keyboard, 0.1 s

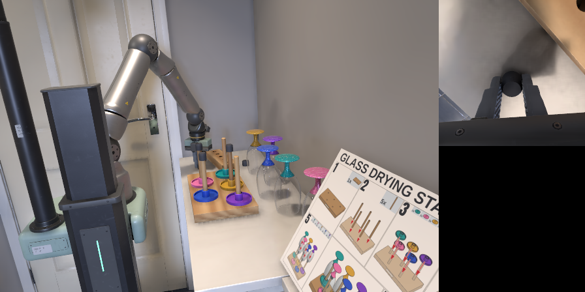R -120 468 1315, 0 100 0, 93 0 -36, 24. Base. Camera 489, -2 28 96, 100 8 0

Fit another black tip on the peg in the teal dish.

> d4 r13 s7 x24
